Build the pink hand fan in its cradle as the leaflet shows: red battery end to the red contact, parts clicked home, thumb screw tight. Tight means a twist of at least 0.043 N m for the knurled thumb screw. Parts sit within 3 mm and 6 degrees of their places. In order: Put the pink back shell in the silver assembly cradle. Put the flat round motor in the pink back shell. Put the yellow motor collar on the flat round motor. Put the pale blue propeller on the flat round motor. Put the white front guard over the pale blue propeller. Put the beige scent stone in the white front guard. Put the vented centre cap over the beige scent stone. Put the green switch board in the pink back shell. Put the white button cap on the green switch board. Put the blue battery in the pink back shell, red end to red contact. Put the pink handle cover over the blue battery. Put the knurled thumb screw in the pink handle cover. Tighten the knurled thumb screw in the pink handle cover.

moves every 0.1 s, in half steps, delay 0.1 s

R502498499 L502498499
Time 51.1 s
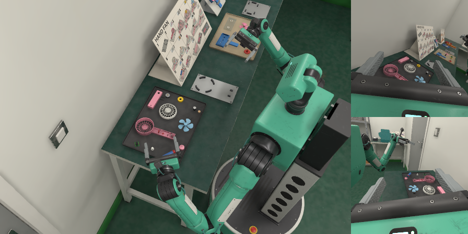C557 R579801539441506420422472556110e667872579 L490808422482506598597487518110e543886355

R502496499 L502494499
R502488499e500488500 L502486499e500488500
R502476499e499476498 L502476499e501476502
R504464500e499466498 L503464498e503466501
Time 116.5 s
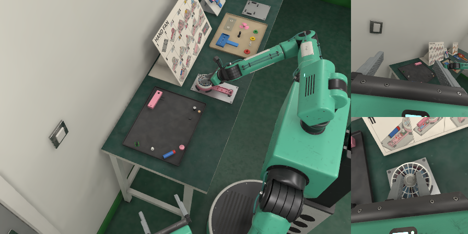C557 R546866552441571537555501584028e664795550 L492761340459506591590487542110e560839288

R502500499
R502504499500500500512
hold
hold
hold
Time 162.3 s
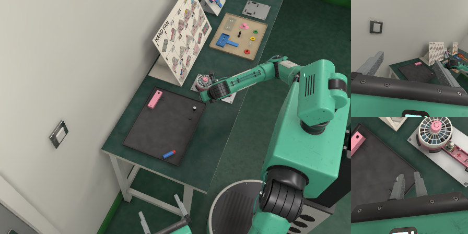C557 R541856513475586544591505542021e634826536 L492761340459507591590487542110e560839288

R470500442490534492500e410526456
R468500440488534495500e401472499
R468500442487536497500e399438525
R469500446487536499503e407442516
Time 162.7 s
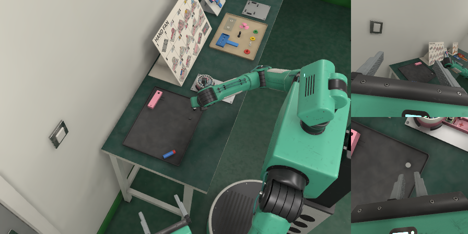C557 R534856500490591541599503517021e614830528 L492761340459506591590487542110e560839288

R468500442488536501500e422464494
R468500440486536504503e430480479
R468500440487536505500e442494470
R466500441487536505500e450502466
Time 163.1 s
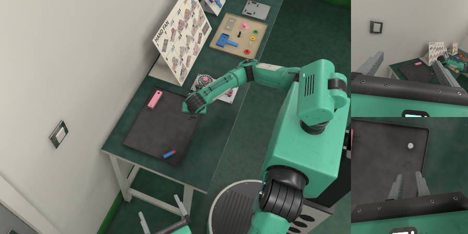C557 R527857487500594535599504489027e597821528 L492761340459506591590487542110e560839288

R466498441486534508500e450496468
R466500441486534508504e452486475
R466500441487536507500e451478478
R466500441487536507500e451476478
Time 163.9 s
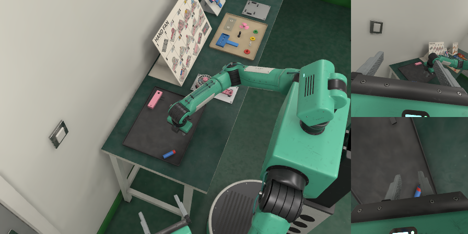C557 R511857461505599515580505440036e576815517 L492761340459506591590487542110e560839288

R464498441487536507500e471502462
R466502441487536507504
R467522447487530507500
R472544456489526507500
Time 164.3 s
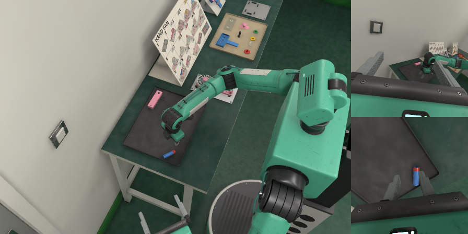C557 R503857449503600505561503421040e569814509 L492761340459506591590487542110e560839288

R487554474495516503500
R497548490499506502500
R502528499
hold
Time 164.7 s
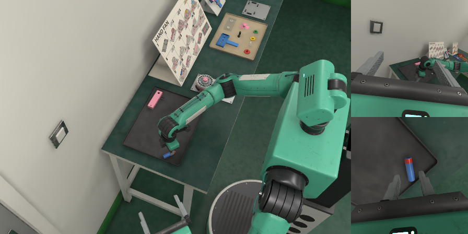C557 R499867442501600501550500414040e569820503 L492761340459506591590487542110e560839288

hold
hold
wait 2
R505498503
hold
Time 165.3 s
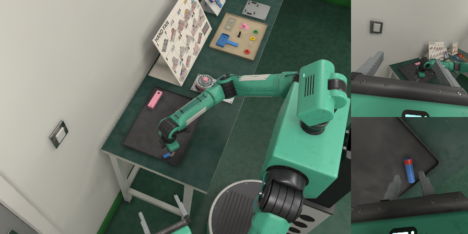C557 R499869442500600501551500414040e569820502 L492761340459506591590487542110e560839288

hold
hold
R500516500498502501500
R499534498498504501500
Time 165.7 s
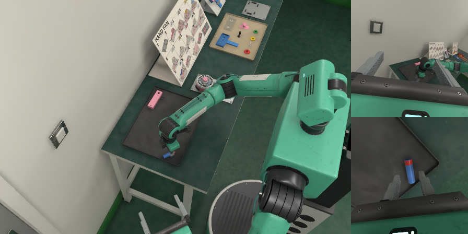C557 R499869442500600500550500414040e570820503 L492761340459506591590487542110e560839288

R501538498
R501530498
R502518499
R502510501
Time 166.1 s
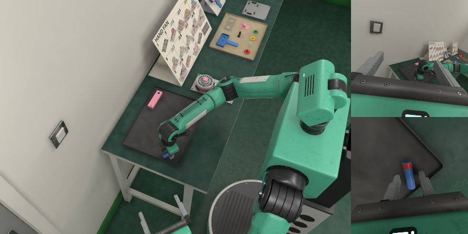C557 R499876442500600500549500413040e571823501 L492761340459506591590487542110e560839288

hold
hold
R502498499500500500460
hold
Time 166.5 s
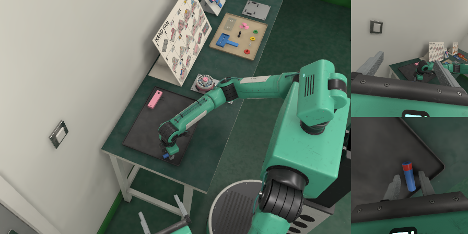C557 R499877442500600500549500413040e571823501 L492761340459506591590487542110e560839288

hold
hold
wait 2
R502472501
R505442503
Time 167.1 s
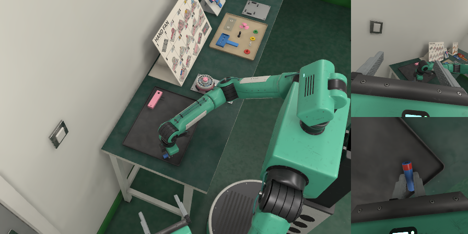C557 R499877442500600500549500413017e571823501 L492761340459506591590487542110e560839288

R506414507501498502500
R512404515500492500500
R525420533499480498500e500464546
R538450552499468498500
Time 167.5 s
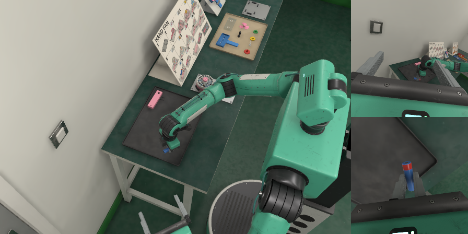C557 R500862443500600500551500414017e570819505 L492761340459506591590487542110e560839288

R547478560500462500500
R547492560500462500500
R549498560499462498500
R549498560499462498500
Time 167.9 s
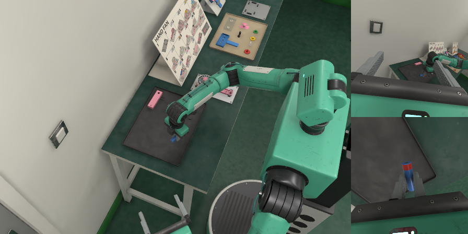C557 R508855455499600500571500430017e576814518 L492761340459506591590487542110e560840288

R549500560499460498500
R547500560500460500500
R547498560500462500500
R547498560500462500500
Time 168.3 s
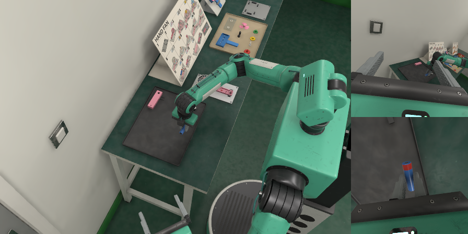C557 R518855467500600500589500453017e587811530 L492761340459506591590487542110e560840288

R547498560499462498500
R549498560499462498500
R547498560500462500500
R547500560500462500500
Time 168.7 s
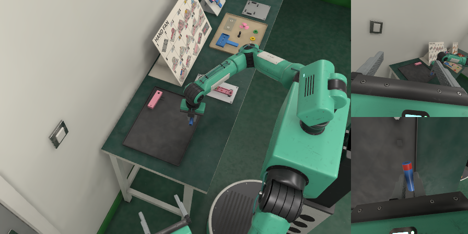C557 R528855480500600500598500480017e599806540 L492761340459506591590487542110e560840288

R547498560500462500500
R547498560499462498500
R547498560499462498500
R546500558500462500500
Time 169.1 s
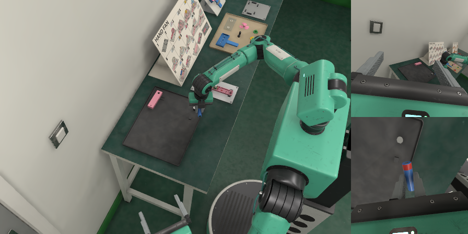C557 R537855493500600500600500509017e612800548 L492761340459506591590487542110e560840288

R548498558500462500500
R549498560500462500500
R546498558500462500500
R546498558500462500500
